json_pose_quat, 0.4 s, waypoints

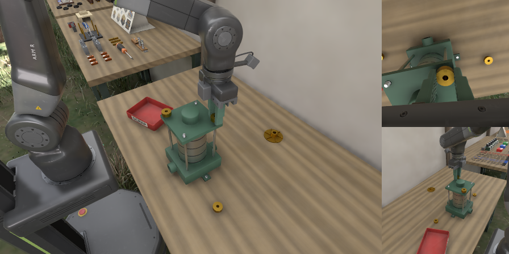R 473 -225 218, 0 0 -100, -12 -99 0, 25. Camera 206 -574 604, 34 63 -70, 86 -51 -4
{"arm": {"position": [0.473, -0.225, 0.218], "rotation": [0.001, 0.998, -0.059, 0.001], "gripper": 0.025}}

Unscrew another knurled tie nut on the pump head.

{"arm": {"rotation": [0.000, 0.910, 0.414, 0.001], "gripper": 0.000}}
